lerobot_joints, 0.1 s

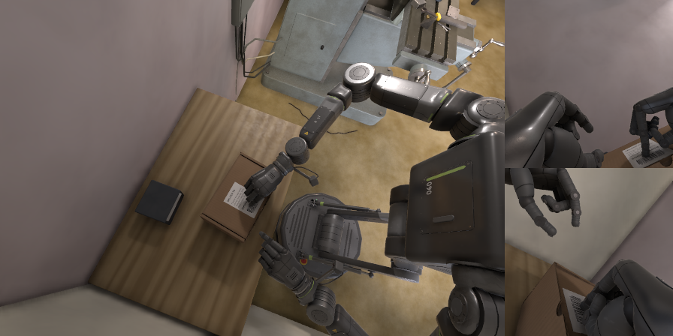R joints 67 27 -93 93 1 -9 68, 494 99 128, 29 53 -80, 38 70 60, 0, tips 21 44 80, 17 51 125, 6 44 74, -10 41 66, -22 38 59. L joints -15 42 -6 125 -3 -1 51, 430 198 199, 73 -48 -49, -51 10 -86, 14, tips 15 -27 125, 15 -68 126, 6 -43 74, -10 -40 66, -22 -39 60. Torso joints 336. Base. Camera 520 256 869, 1 -34 -94, -95 -30 10
{"right_j1.pos": 66.9, "right_j2.pos": 26.7, "right_j3.pos": -93.4, "right_j4.pos": 93.0, "right_j5.pos": 1.2, "right_j6.pos": -8.6, "right_j7.pos": 68.3, "right_grip.pos": 0, "right_thumb_x.pos": 21.1, "right_thumb_y.pos": 43.9, "right_thumb_z.pos": 80.4, "right_index_x.pos": 16.6, "right_index_y.pos": 51.3, "right_index_z.pos": 125.5, "right_middle_x.pos": 6.0, "right_middle_y.pos": 43.6, "right_middle_z.pos": 74.1, "right_ring_x.pos": -10.0, "right_ring_y.pos": 40.5, "right_ring_z.pos": 65.8, "right_little_x.pos": -22.3, "right_little_y.pos": 38.3, "right_little_z.pos": 59.3, "left_j1.pos": -14.7, "left_j2.pos": 42.1, "left_j3.pos": -6.1, "left_j4.pos": 125.4, "left_j5.pos": -2.9, "left_j6.pos": -1.2, "left_j7.pos": 50.7, "left_grip.pos": 15, "left_thumb_x.pos": 15.1, "left_thumb_y.pos": -26.5, "left_thumb_z.pos": 124.5, "left_index_x.pos": 15.4, "left_index_y.pos": -68.0, "left_index_z.pos": 125.7, "left_middle_x.pos": 6.4, "left_middle_y.pos": -43.3, "left_middle_z.pos": 74.0, "left_ring_x.pos": -10.1, "left_ring_y.pos": -39.9, "left_ring_z.pos": 65.9, "left_little_x.pos": -21.8, "left_little_y.pos": -39.1, "left_little_z.pos": 59.6, "t1.pos": 336.2, "forward.pos": 0.0, "left.pos": 0.0, "turn_left.pos": 0.0}

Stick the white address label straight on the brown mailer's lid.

{"right_j1.pos": 66.8, "right_j2.pos": 23.8, "right_j3.pos": -93.4, "right_j4.pos": 91.4, "right_j5.pos": 1.5, "right_j6.pos": -9.8, "right_j7.pos": 68.0, "right_grip.pos": 0, "right_thumb_x.pos": 21.1, "right_thumb_y.pos": 44.0, "right_thumb_z.pos": 80.5, "right_index_x.pos": 16.4, "right_index_y.pos": 52.7, "right_index_z.pos": 124.8, "right_middle_x.pos": 6.6, "right_middle_y.pos": 43.7, "right_middle_z.pos": 74.9, "right_ring_x.pos": -10.0, "right_ring_y.pos": 40.5, "right_ring_z.pos": 65.7, "right_little_x.pos": -22.3, "right_little_y.pos": 38.3, "right_little_z.pos": 59.2, "left_j1.pos": -14.7, "left_j2.pos": 42.2, "left_j3.pos": -6.1, "left_j4.pos": 125.3, "left_j5.pos": -2.9, "left_j6.pos": -1.2, "left_j7.pos": 50.7, "left_grip.pos": 15, "left_thumb_x.pos": 15.0, "left_thumb_y.pos": -26.6, "left_thumb_z.pos": 124.5, "left_index_x.pos": 15.3, "left_index_y.pos": -67.7, "left_index_z.pos": 125.7, "left_middle_x.pos": 6.3, "left_middle_y.pos": -43.1, "left_middle_z.pos": 73.6, "left_ring_x.pos": -10.3, "left_ring_y.pos": -40.1, "left_ring_z.pos": 65.4, "left_little_x.pos": -21.2, "left_little_y.pos": -39.1, "left_little_z.pos": 58.9, "t1.pos": 336.1, "forward.pos": 0.0, "left.pos": 0.0, "turn_left.pos": 0.0}
